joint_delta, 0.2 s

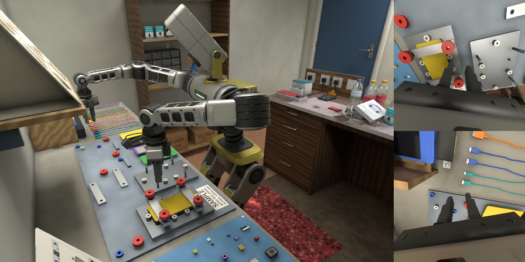R joints 106 46 -112 57 -75 88 -112, 550 -401 965, 0 0 -100, -87 -50 0, 27. L joints 125 56 -123 118 -75 79 -146, 385 241 965, 1 -1 -100, -34 -94 0, 27. Torso joints 374. Base. Camera 547 907 1425, -38 -83 -42, -90 43 -3

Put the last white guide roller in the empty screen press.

R500502500502500499500500 L500499500500500501501500 B505500541
